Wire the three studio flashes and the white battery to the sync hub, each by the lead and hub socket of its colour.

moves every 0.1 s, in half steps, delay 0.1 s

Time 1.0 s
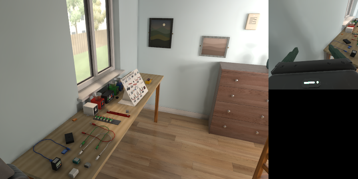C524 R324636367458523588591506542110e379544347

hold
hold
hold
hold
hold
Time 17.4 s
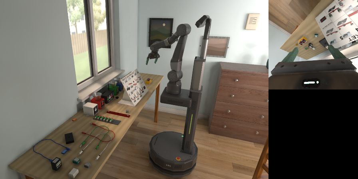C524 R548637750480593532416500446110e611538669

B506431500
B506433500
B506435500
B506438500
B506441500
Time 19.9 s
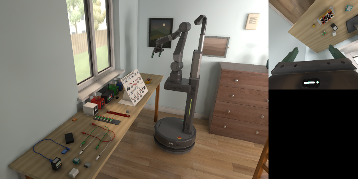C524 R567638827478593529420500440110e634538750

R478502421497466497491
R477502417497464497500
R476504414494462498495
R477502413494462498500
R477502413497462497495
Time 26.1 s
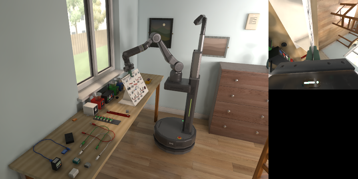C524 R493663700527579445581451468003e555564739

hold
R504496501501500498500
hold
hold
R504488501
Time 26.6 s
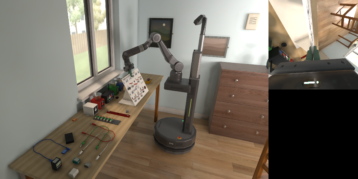C524 R493662700527579446581450468003e556564739

R504478501
R506462502
R506448500
R509430498
R511420499
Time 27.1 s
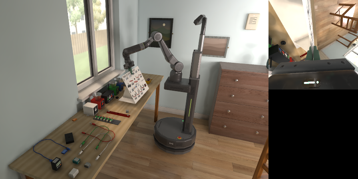C524 R494654699527579446581450468003e559561740

R515408506
R522402519498502499500
R530416548498506499500
R541442578500510500500
R546470596500512500500
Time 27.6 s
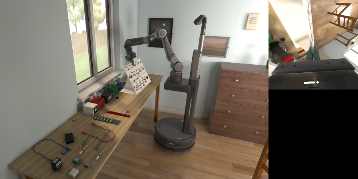C524 R499632706525579445580450465003e570553744

R547488600500512500500
R544496602500512500500
R546496604501512498500
R546496604501512498500
R546496604500512500500
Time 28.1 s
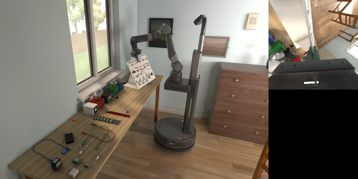C524 R510629733519579442575451456003e584545756

R544496604500514500500
R543496605501516498500
R541498605501520498500
R539498604500522500500
R539498604500524500500
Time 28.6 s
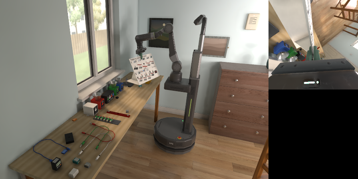C524 R521629762509579440567451445003e593542764

R537496606501526498500
R535498605499528498500
R535498605499530498500
R535498607501530498500
R533498607500532500500
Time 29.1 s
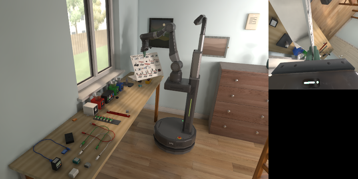C524 R530629790493579439550450430003e599541772

R531498606500532500500
R531500606501532498500
R528500607501532498500
R523500610500532500500
R519502611500532500500
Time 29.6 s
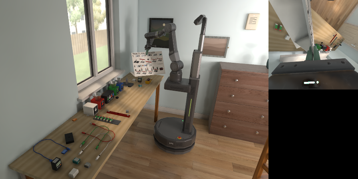C524 R538629820475579444527450418003e601543781

R515502610500532500500
R511502611500530500500
R508504612501530498500
R504506613501530498500
R500506612500530500500
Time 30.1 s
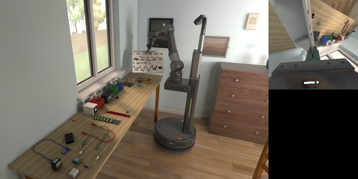C524 R540630851461580454502451413003e599548796

R498504612499530502500
R497506609500528500500
R497514601500526500500
R497526586500524500500
R498542560500518500500
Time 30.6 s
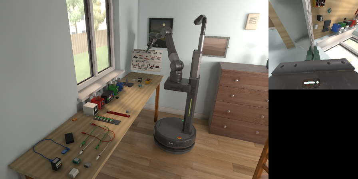C524 R539634881450580466479451415003e596557814

R501558535498510499500
R500568515
R499572502
R501562496500500500500
R502552494
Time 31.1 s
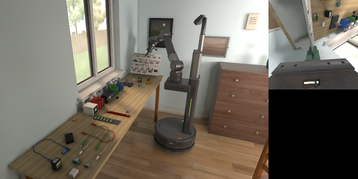C524 R539651888448580469474451417003e594565823

R503540497
R501534496
R501524496
R501516496
R502508499
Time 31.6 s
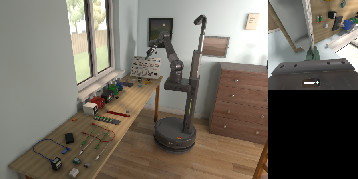C524 R539661888448580469474451417003e592569827

hold
hold
R501496496
hold
R501496496498500501500
R501496496499500502537
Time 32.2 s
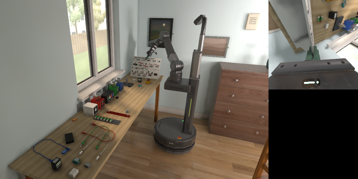C524 R539662888448580469474451417003e592569827

hold
hold
hold
hold
hold
R502494501
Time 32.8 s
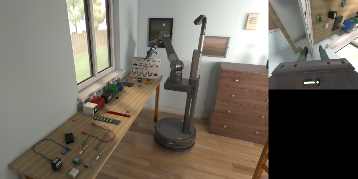C524 R539662888447579469474450417040e592569827

R505482505
R506468514500500500503
R510450524
R513436527500500500504
R514418525
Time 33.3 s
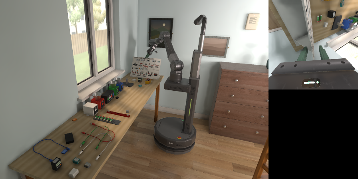C524 R540656892447579469474450417043e593569828

R509422498502498499500
R502448447506498500500
R495474405508498500500
R492486388508496500500
R491492390509496498500
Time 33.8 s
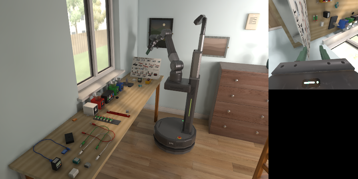C524 R541641885448580471475453415044e596560817

R491494392509496498500
R491492392506496500500
R491490390506496500500
R491492390506498500500
R491492390508498500500
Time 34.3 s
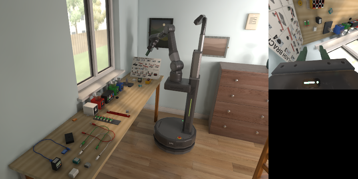C524 R539639856449583476477460411044e601546794

R491492390509496498497
R491492390507496498500
R491492392506496500500
R491492392506496500500
R491492392506496500500
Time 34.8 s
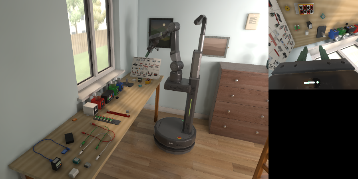C524 R536637826450585481480467408041e611539772

R491492392506496500500
R491492392508498500500
R491492392508498500500
R491492392506496500500
R490494393506496500500
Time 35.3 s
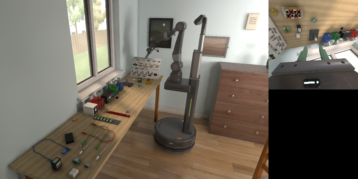C524 R534636797451586486482474405041e626537757

R490494393506496500500
R491492392506496500500
R491492392506496500500
R488494393506496500500
R488494393506496500500
